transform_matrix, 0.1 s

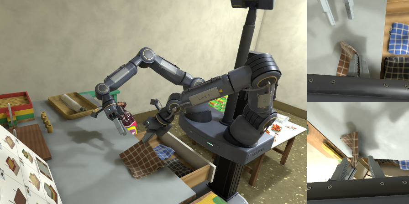R 575 -135 875, -8 78 -63, -59 -54 -60, 46. L 523 -31 878, 28 -42 -86, -95 0 -31, 2. Base. Camera 997 604 1390, -57 -72 -39, -80 59 7
right matrix: 0.803 -0.590 -0.085 0.575 -0.318 -0.545 0.776 -0.135 -0.504 -0.596 -0.625 0.875; gripper: 0.046
left matrix: -0.129 -0.951 0.281 0.523 -0.909 0.000 -0.418 -0.031 0.397 -0.309 -0.864 0.878; gripper: 0.002
base: 0.000 0.000 0.000

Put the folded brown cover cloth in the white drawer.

right matrix: 0.770 -0.628 -0.113 0.569 -0.312 -0.525 0.792 -0.109 -0.557 -0.574 -0.600 0.864
left matrix: -0.129 -0.951 0.281 0.523 -0.908 0.000 -0.418 -0.031 0.398 -0.309 -0.864 0.878; gripper: 0.001
